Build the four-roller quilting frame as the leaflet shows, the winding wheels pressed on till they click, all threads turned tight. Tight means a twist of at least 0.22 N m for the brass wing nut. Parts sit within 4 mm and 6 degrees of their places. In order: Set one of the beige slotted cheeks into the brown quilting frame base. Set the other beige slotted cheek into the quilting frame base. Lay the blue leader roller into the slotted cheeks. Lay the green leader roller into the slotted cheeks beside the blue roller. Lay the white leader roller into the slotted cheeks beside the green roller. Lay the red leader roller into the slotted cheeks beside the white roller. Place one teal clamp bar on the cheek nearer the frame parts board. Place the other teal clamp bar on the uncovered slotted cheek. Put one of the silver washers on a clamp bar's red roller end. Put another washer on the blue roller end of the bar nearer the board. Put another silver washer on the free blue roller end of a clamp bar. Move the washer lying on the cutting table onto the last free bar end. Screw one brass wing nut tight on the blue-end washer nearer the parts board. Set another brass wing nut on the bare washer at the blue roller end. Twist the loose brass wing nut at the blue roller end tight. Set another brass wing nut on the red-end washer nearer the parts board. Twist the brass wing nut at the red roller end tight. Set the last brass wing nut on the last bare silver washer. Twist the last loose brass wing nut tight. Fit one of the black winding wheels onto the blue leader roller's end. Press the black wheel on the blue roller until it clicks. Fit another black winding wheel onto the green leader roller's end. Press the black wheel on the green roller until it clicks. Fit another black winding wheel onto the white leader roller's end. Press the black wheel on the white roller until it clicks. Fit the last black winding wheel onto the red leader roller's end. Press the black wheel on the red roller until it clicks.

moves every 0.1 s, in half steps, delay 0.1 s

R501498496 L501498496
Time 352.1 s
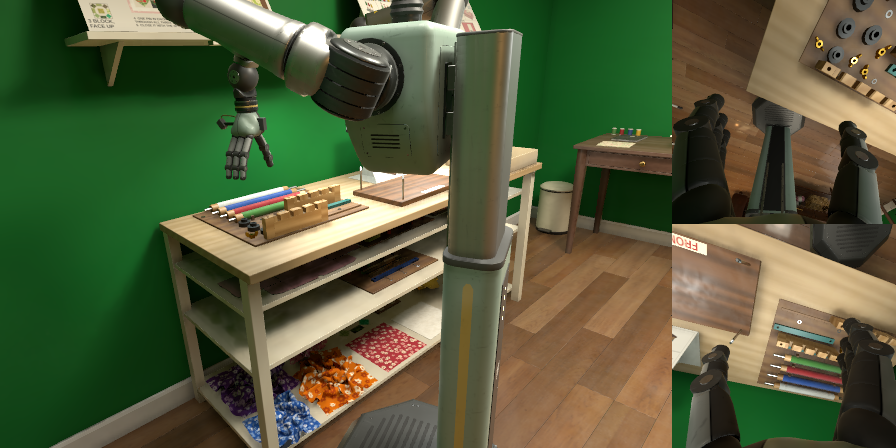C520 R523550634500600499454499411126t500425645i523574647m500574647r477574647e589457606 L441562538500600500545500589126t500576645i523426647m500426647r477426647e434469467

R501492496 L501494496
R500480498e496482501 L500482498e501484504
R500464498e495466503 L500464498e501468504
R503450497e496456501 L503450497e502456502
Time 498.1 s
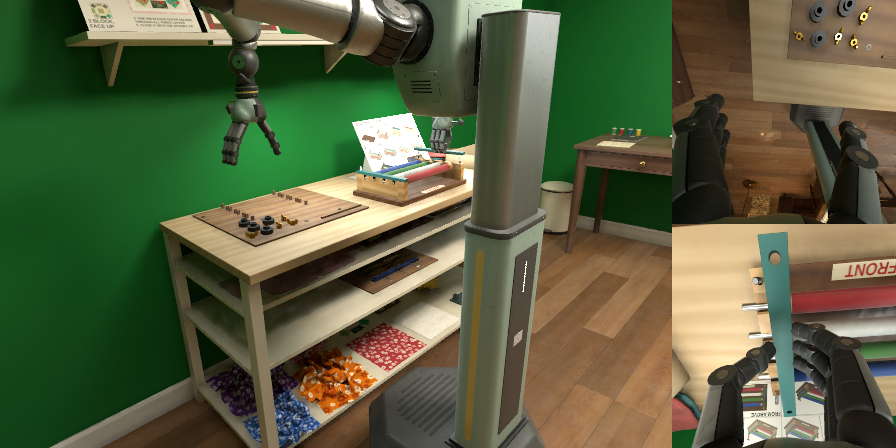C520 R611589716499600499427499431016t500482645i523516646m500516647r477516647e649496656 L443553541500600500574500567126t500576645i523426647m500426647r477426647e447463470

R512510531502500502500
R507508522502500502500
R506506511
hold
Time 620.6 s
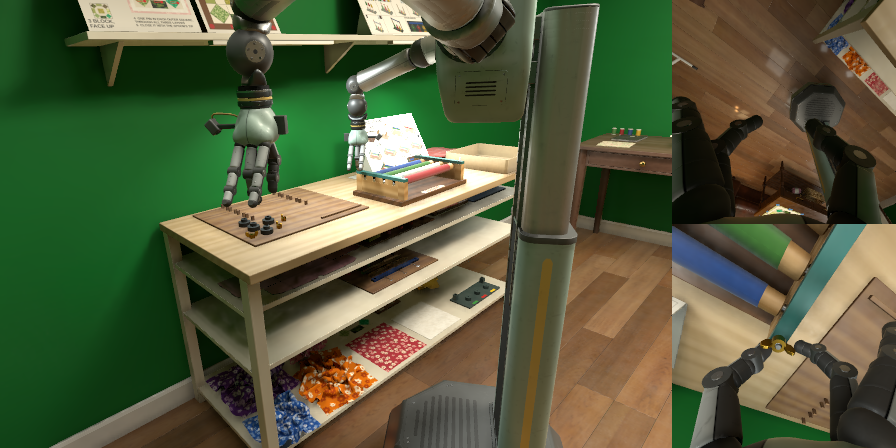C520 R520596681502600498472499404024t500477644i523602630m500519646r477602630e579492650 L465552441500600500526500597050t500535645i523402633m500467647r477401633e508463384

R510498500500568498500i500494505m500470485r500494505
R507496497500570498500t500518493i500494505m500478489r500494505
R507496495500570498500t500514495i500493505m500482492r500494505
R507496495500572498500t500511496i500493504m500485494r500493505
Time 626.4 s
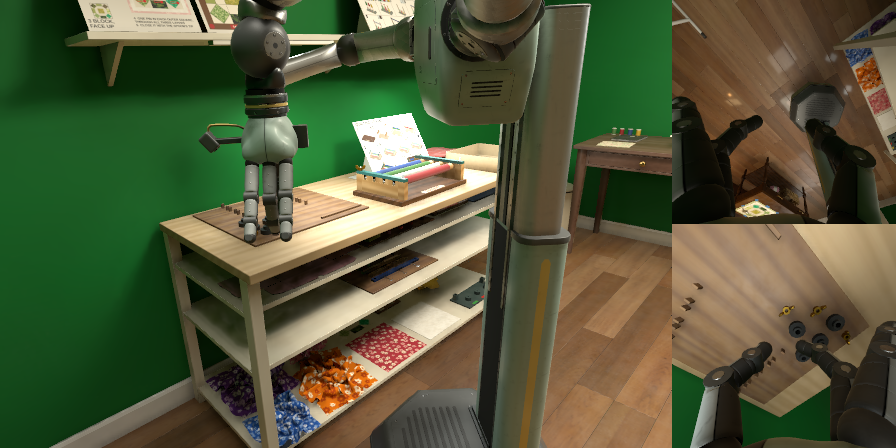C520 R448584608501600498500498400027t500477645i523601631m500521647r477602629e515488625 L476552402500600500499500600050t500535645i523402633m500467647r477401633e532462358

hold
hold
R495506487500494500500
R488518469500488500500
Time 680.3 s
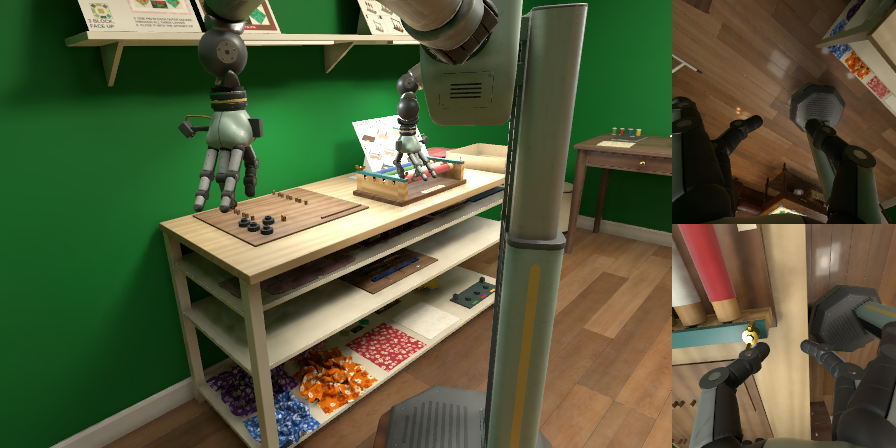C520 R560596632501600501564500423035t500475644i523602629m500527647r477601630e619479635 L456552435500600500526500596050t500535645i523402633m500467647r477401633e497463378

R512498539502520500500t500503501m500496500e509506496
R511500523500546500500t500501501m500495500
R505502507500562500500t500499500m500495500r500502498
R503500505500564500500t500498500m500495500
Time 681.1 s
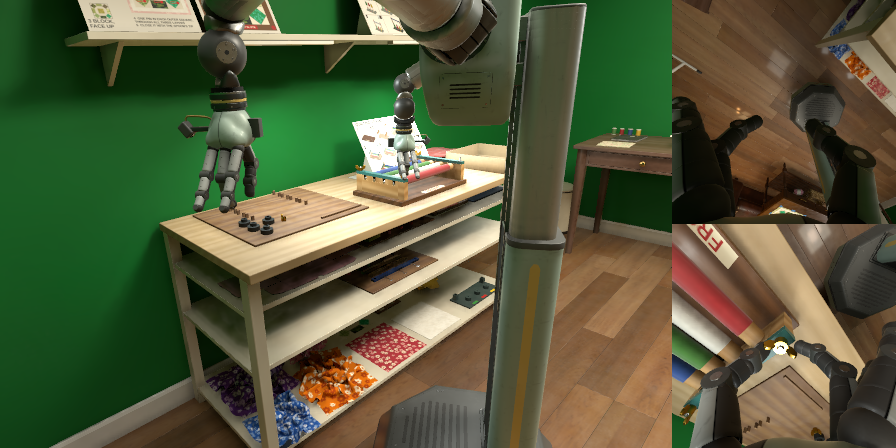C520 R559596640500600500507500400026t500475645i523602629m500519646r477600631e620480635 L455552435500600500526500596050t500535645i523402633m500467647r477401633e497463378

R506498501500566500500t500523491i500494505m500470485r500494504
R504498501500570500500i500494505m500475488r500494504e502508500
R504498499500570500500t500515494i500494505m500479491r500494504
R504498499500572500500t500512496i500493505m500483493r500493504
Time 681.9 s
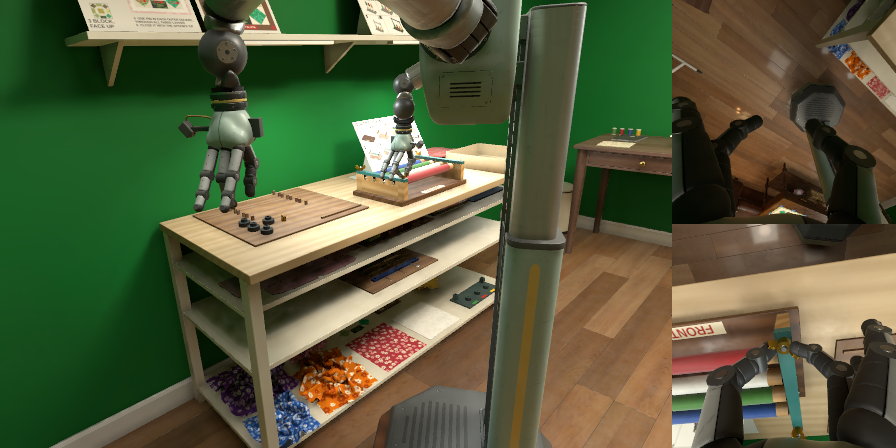C520 R559596641500600500419501442015t500482644i523588640m500514645r477586641e620481635 L456552435500600500526500596050t500535645i523402633m500467647r477401633e497463378

Rt500505498i500493504m500493498r500494503
Rt500505499i500494503m500494499
Rt500504499i500497501m500495499r500499500
R504500499500484500500t500503499i500502499m500496499r500504498
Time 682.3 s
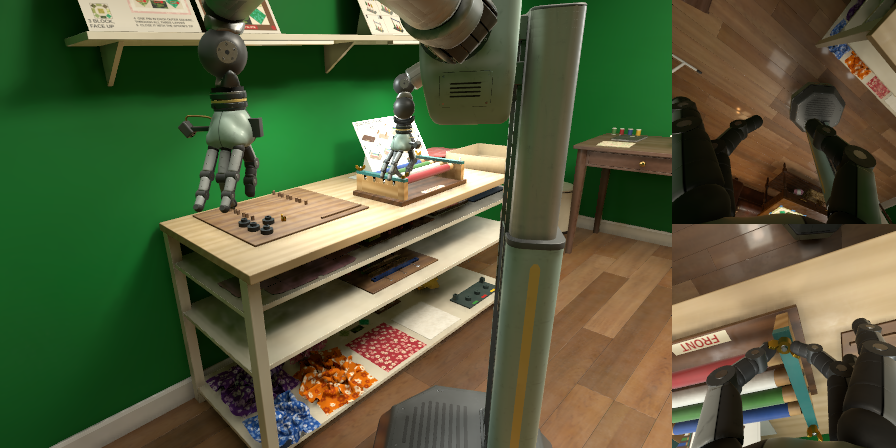C520 R559596641500600500414500448016t500482644i523581644m500515645r477579645e620481635 L456552435500600500526500596050t500535645i523402633m500467647r477401633e497463378

R505500497500458500500t500499500i500513493m500501500r500514492e500504500
R504498499500442498500t500496500i500517490m500505501r500519488
R504498499500438498500t500495501i500517489m500506501r500516489
R500490498502454500500t500495501i500512491m500505501r500512491
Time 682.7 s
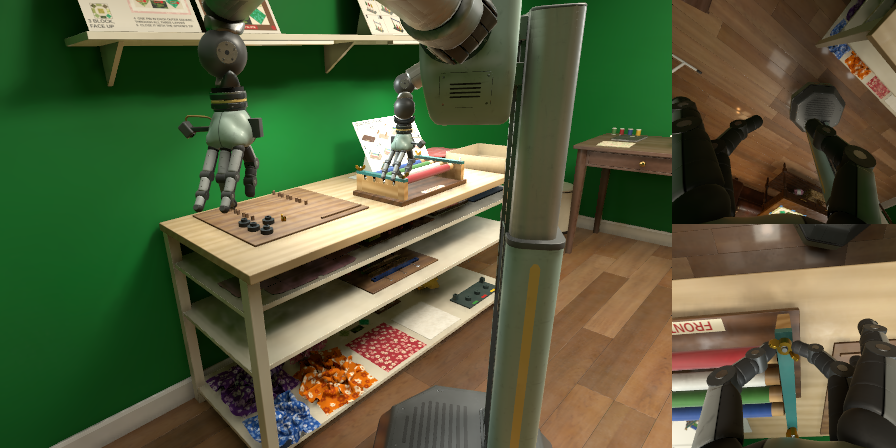C520 R559596641501600500431501428018t500481644i523589639m500517646r477589639e620482635 L456552435500600500526500596050t500535645i523402633m500467647r477401633e497463378

R500478498502480500500t500500501i500508493m500500501r500508494
R491466496500490500500t500502499m500497499
R476456489498484500500t500507498i500501499m500489497r500499501
R453462481500468500500t500502500i500504497m500498500r500499500
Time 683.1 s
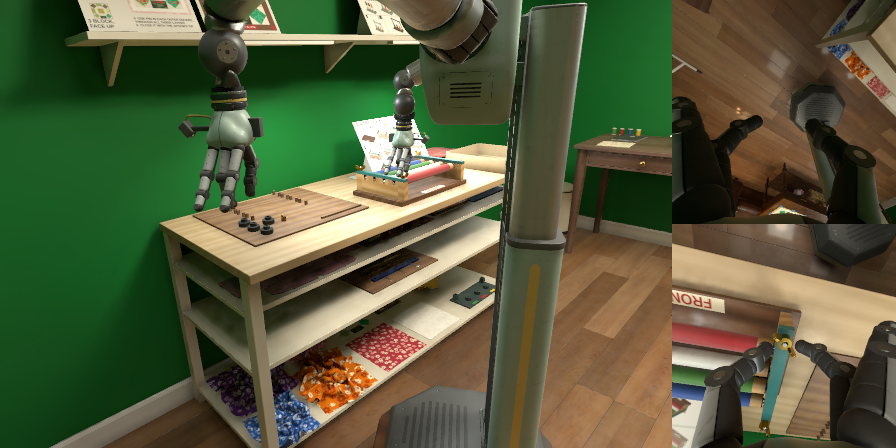C520 R559592641500600501449501414024t500478645i523599632m500520647r477603629e621480635 L456552435500600500526500596050t500535645i523402633m500467647r477401633e497463378

R432476475500452500500t500504499i500503497m500494498r500499501
R415490467498440500500t500499501i500504496m500503501r500502499
R409496466498436500500
R405500465500434500500
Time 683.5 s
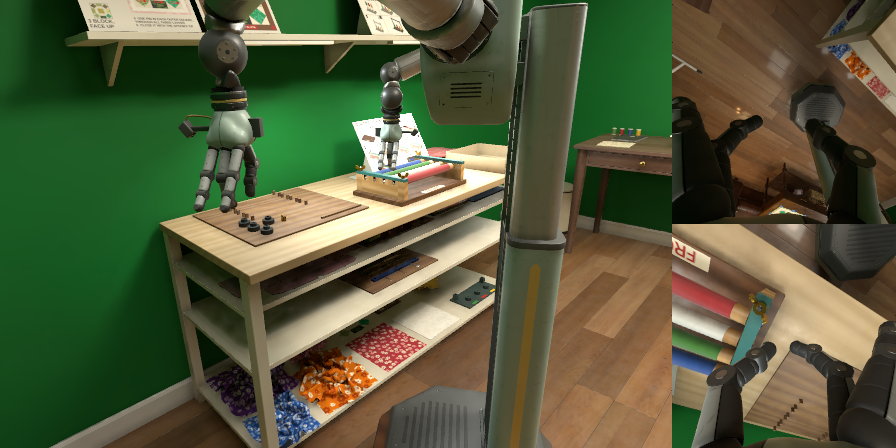C520 R545586636500600500480500402014t500482644i523601631m500514645r477602629e611483639 L456552435500600500526500596050t500535645i523402633m500467647r477401633e497463378

R407500465500436500500m500502501r500501499
R408504463498434500500
R406510463498434500500
R405520465500434502500e391522503
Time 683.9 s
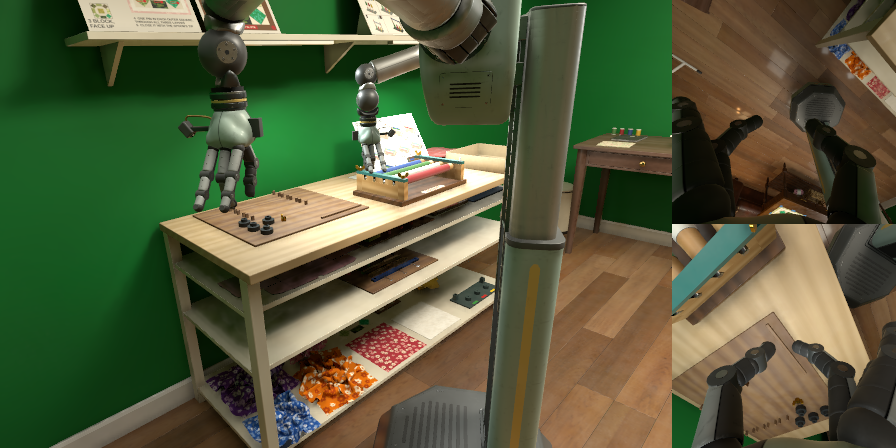C520 R524587629501600499529499404019t500481645i523602629m500517647r477601631e591490644 L456552435500600500526500596050t500535645i523402633m500467647r477401633e497463378

R405526465500434502500e393524495
R407526467500436500500e394526487
R410532464500436500500e394528479
R407530465500436502500e397520473
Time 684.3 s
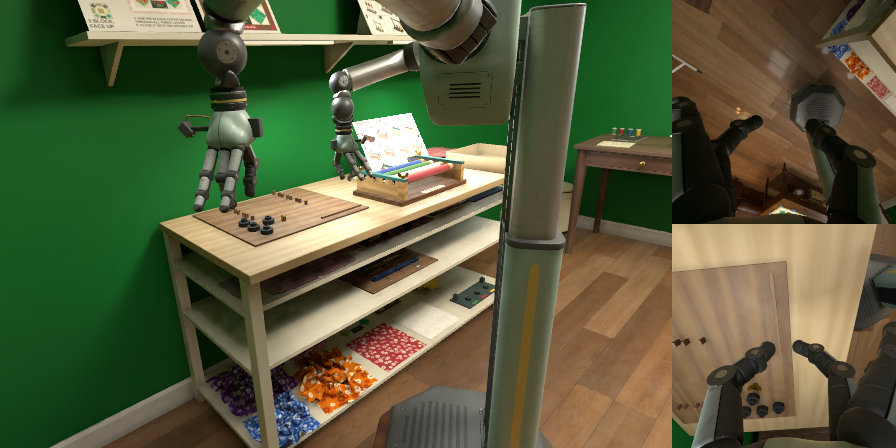C520 R503592621502600498572497430019t500481645i523602629m500518647r477601630e568496643 L455552435500600500526500596050t500535645i523402633m500467647r477401633e497463378

R409530466500434500500
R407528465502434500500
R409530466502436500500
R407532465500434502500
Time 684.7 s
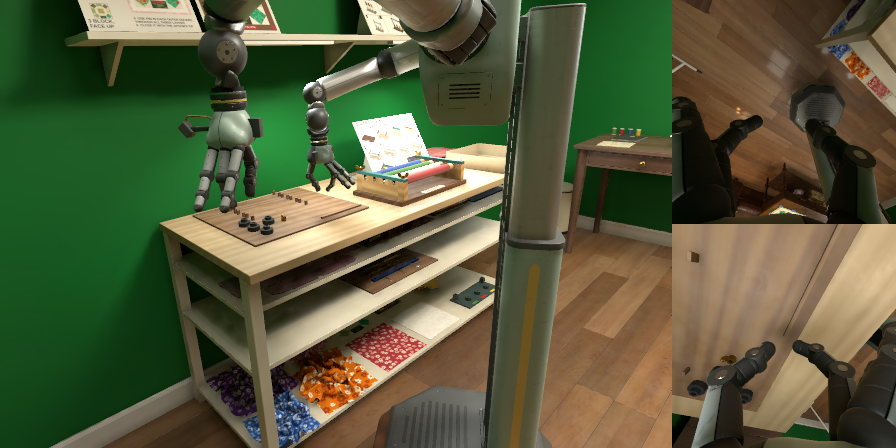C520 R483599614503600499596497473019t500481645i523602629m500518647r477601630e545500635 L455552435500600500526500596050t500535645i523402633m500467647r477401633e497463378

R407530465500432502500
R413528467500436500500
R417526467500440500500
R432522473500450502500
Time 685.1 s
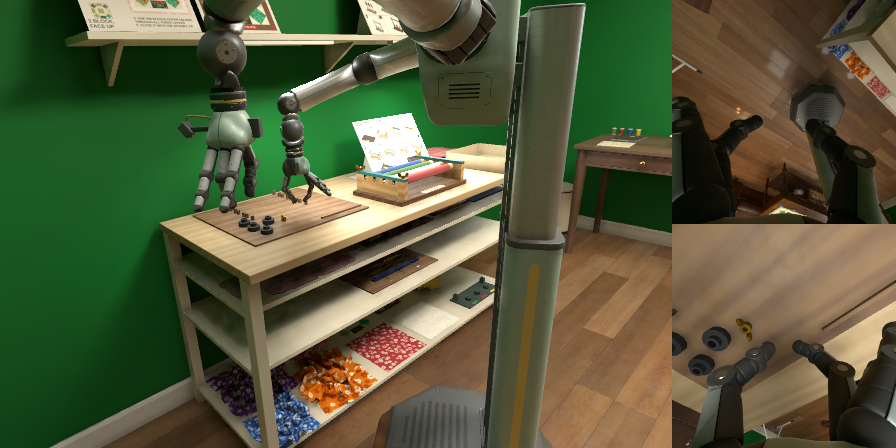C520 R462606607504600500598496522019t500481645i523602629m500518647r477601630e525503622 L455552435500600500526500596050t500535645i523402633m500467647r477401633e497463378

R454516484502466502500
R479512493502482502500
R497510497
R504506501
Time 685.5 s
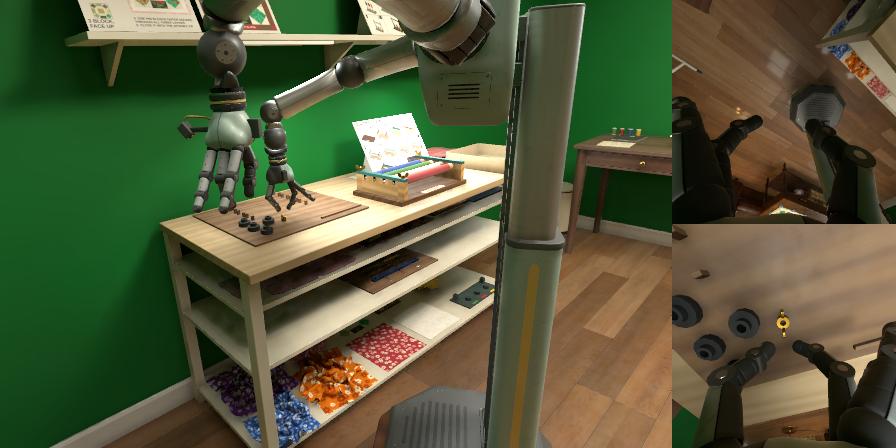C520 R451610602504600502588496547019t500481645i523602629m500518647r477601630e514505610 L455552435500600500526500596050t500535645i523402633m500467647r477401633e498463378

hold
hold
R504506499500502500500
R504516499500506500500
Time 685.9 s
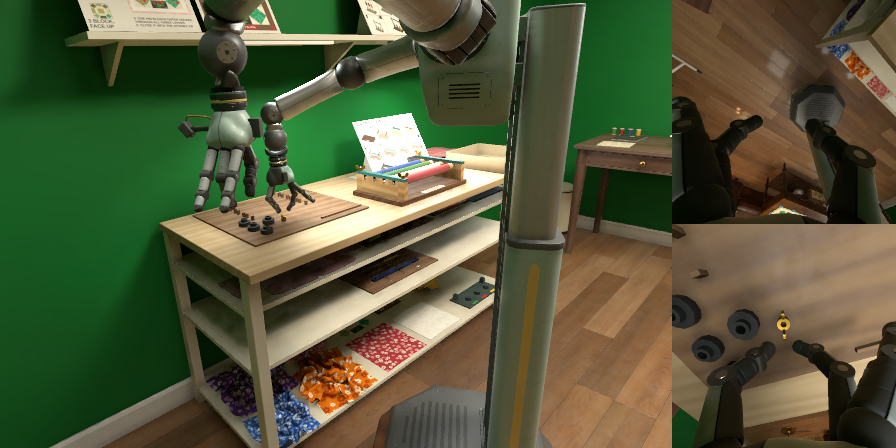C520 R451611602503600502588496548019t500481645i523602629m500518647r477601630e514505609 L456552435500600500526500596050t500535645i523402633m500467647r477401633e498463378

R506526499500506500500
R506528499500504500500
R506524499
R502514498500502500500
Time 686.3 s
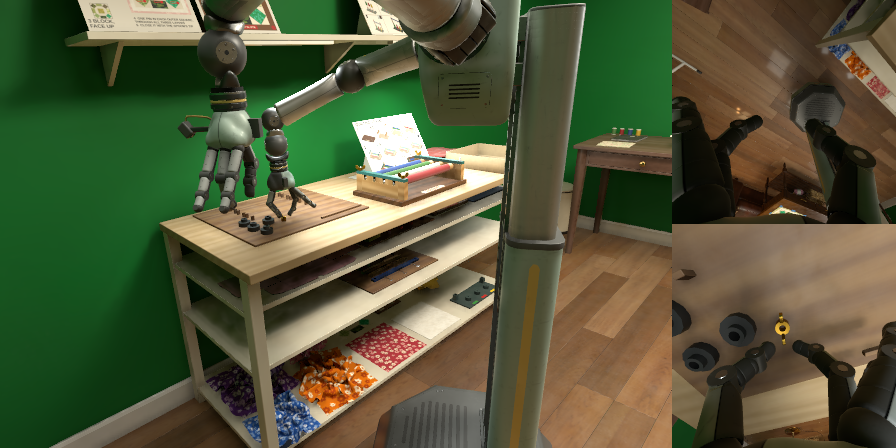C520 R451616602504600501589496544019t500481645i523602629m500518647r477601630e514509608 L455552435500600500526500596050t500535645i523402633m500467647r477401633e497463378

R502506500
hold
hold
hold
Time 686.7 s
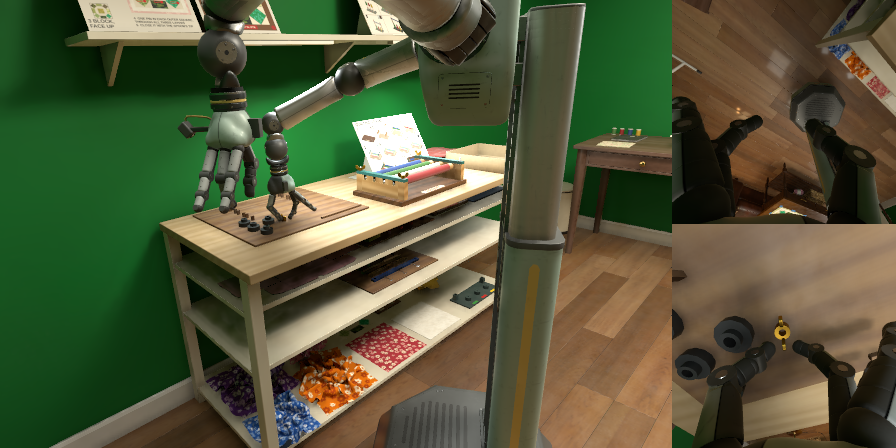C520 R451619602504600501590496544019t500481645i523602629m500518647r477601630e513510606 L455552435500600500526500596050t500535645i523402633m500467647r477401633e497463378

hold
hold
R504498501
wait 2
R504498499
hold
Rt500502500m500498500r500501499
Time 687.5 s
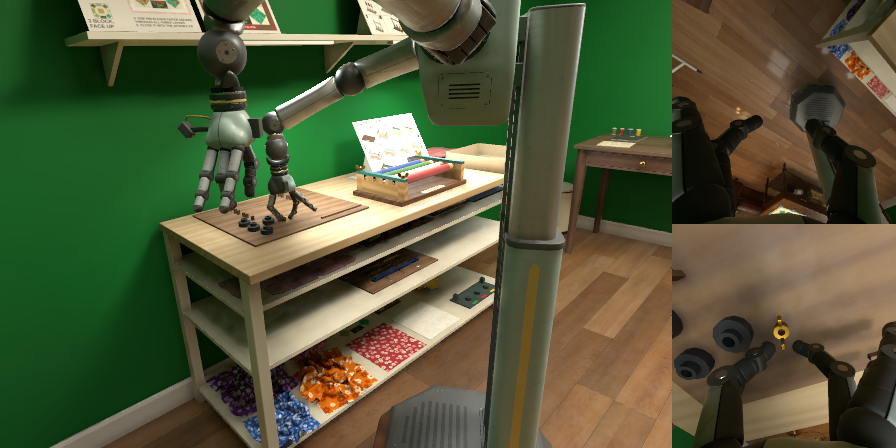C520 R451619602504600501590496544019t500481645i523602629m500518647r477601630e514510607 L455552435500600500526500596050t500535645i523402633m500467647r477401633e497463378

Rt500505500m500495500
Rm500495500
Rt500505500m500495500
Rt500505500m500495500r500502498
Rt500505500m500495500
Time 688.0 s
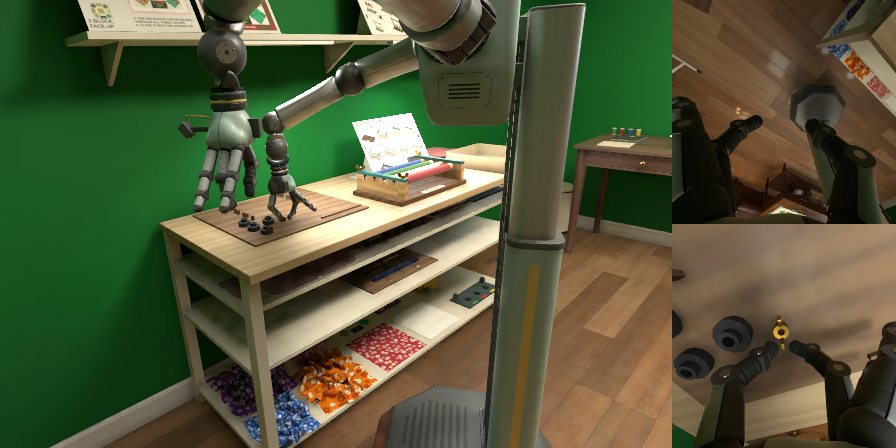C520 R451619602504600501590496544010t500485645i523602629m500513647r477601631e514510607 L455552435500600500526500596050t500535645i523402633m500467647r477401633e497463378

Rt500505500m500495500
R502496500t500505500m500494500
Rt500501500m500497500
R504492501t500504498i500499501m500493497r500502498
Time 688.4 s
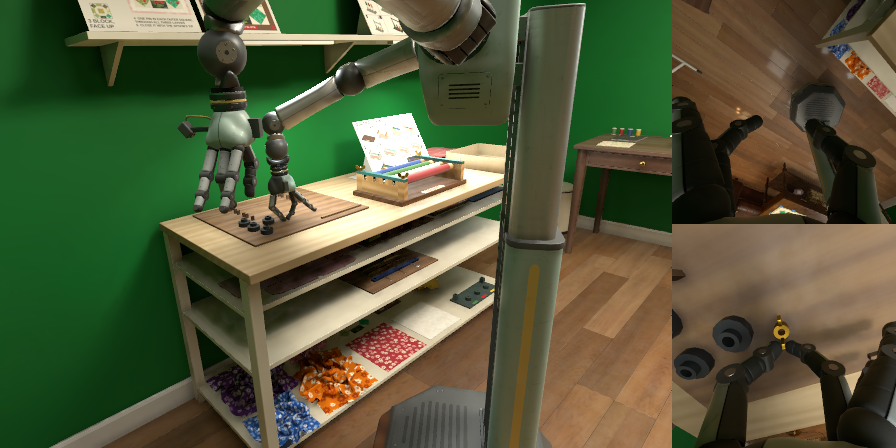C520 R451618602504600501590496544002t500489645i523602629m500509647r477600631e514510607 L455552435500600500526500596050t500535645i523402633m500467647r477401633e497463378

R504484501t500508496i500496504m500487493r500499501
R505462503500506500500t500511495i500494505m500484491r500495504
R508440508500514500500t500510495i500494505r500493505
R518416520500530500500t500511495i500494505m500484492r500493506
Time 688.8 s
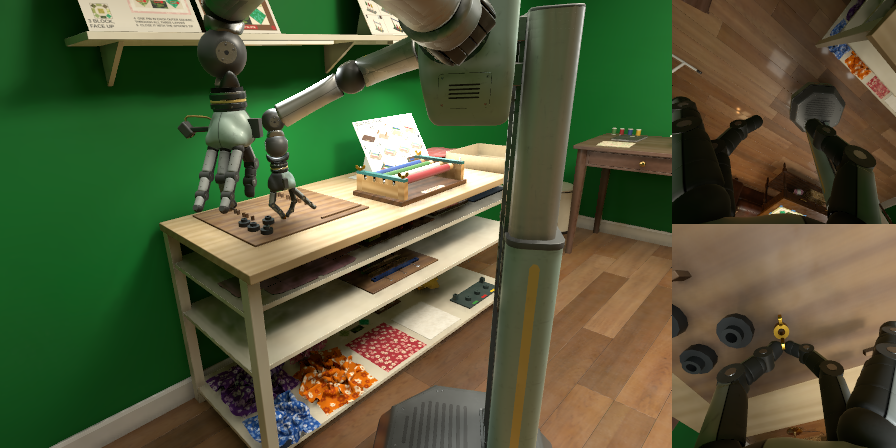C520 R452615602504600501591496542000t500490645i523600632m500507646r477598633e514508609 L455552435500600500526500596050t500535645i523402633m500467647r477401633e497463378

R527402528500546500500i500494505r500493505e532444550
R533398536500558500500i500493505r500493504e532428550
R534406534498560500500i500493505r500494504e528428541
R527428526498546498500i500496503r500495503e522444523
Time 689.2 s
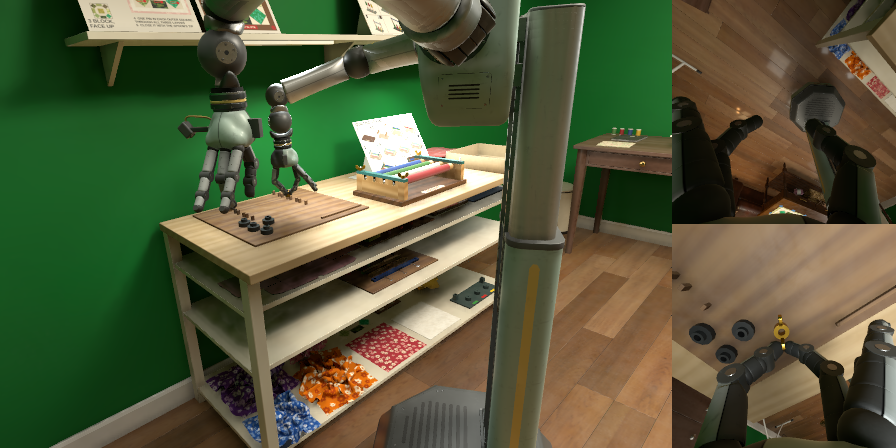C520 R456595608503600501599497512000t500491645i523593637m500507646r477590639e521495620 L456552435500600500526500596050t500535645i523402633m500467647r477401633e498463378

R518452518498530498500i500496503r500494503e512462511
R510478508498516498500i500498501r500496502e502480500
R504492501500506500500i500499500r500497502
Ri500501499r500497501
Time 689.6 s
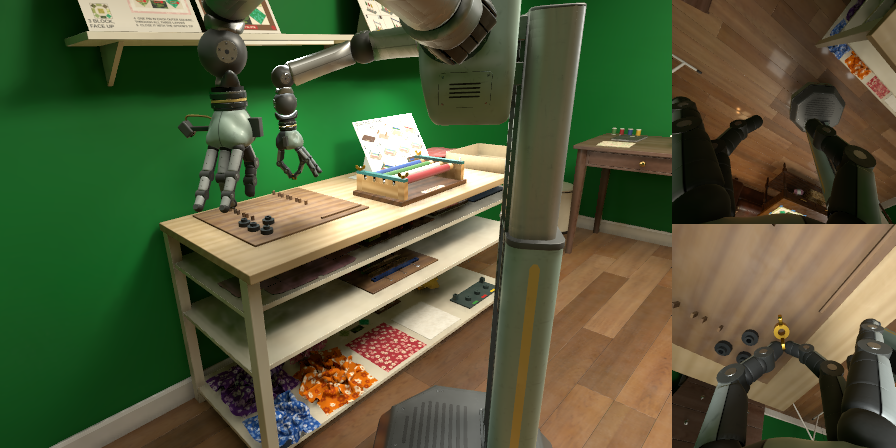C520 R460584612504600499599496486000t500491645i523588641m500507646r477583643e526486625 L455552435500600500526500596050t500535645i523402633m500467647r477401633e497462378

hold
Rr500499500
Rr500498501 B499496494
B497490483
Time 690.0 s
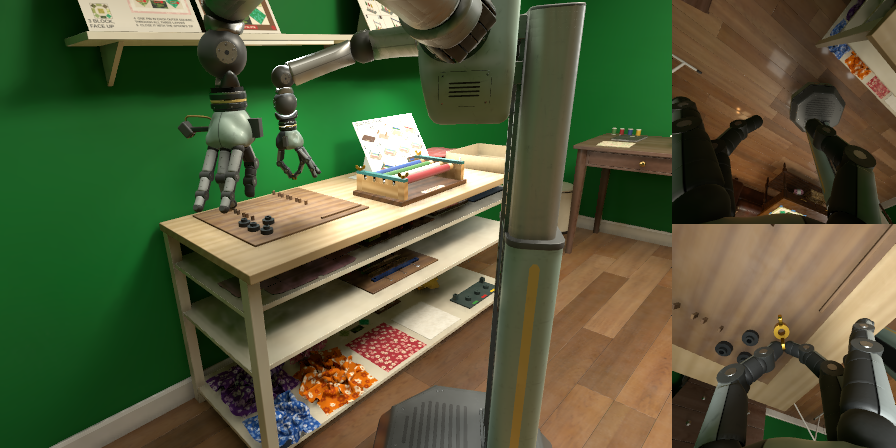C520 R460584612504600500599496486000t500491645i523584643m500507646r477580644e526486625 L455552435500600500526500596050t500535645i523401633m500467647r477401633e497462378

B495482470
B494475459
B492470449
B490464439
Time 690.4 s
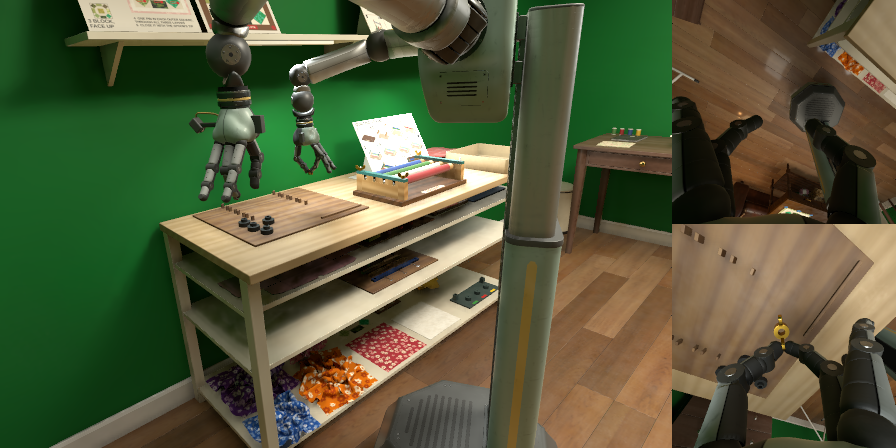C520 R477584631504600499597496476000t500491645i523584643m500507646r477578645e540486635 L454552455500600500536500593050t500535645i523402633m500467647r477401633e492462391

B488460433
B487457427
B487457425
B486456422
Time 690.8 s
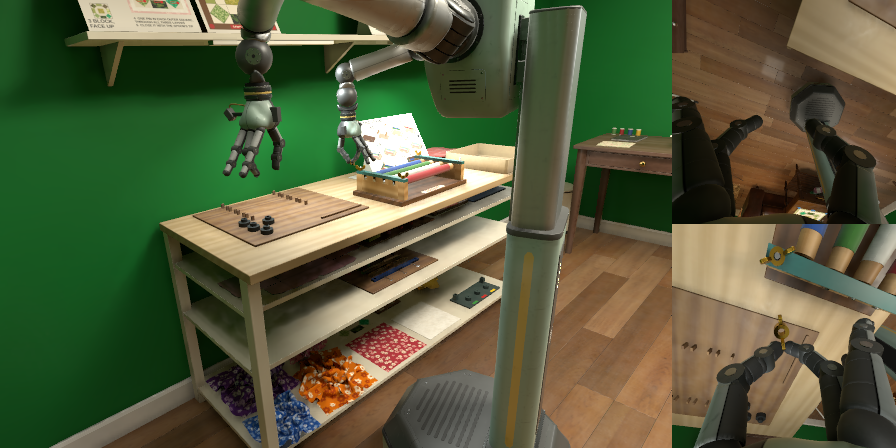C520 R518584665503600498590496457000t500491645i523584643m500507646r477578645e578486655 L459552498500600500554500584050t500535645i523402633m500467647r477401633e483462426

R502498498 B486456423
B487458428
B488460432
B490465441
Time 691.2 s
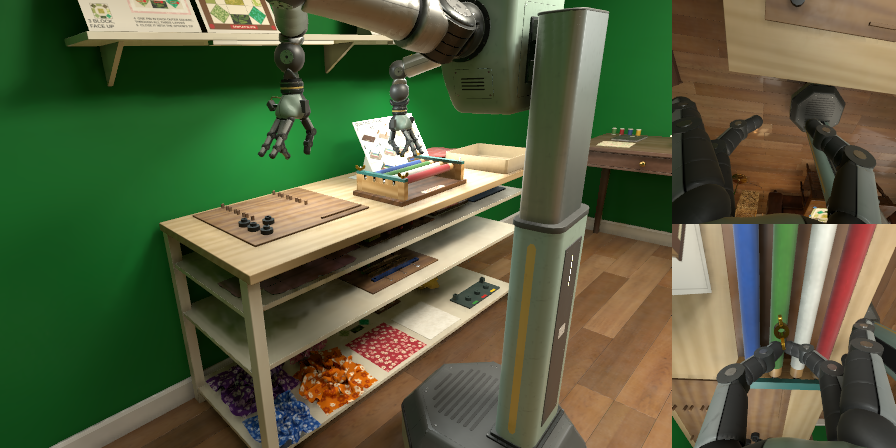C520 R569585692503600497578496437000t500491645i523584643m500507646r477578645e627486668 L475552542500600500572500570050t500535645i523402633m500467647r477401633e481462467

B492469447
B494477459
B495483470
B497489482
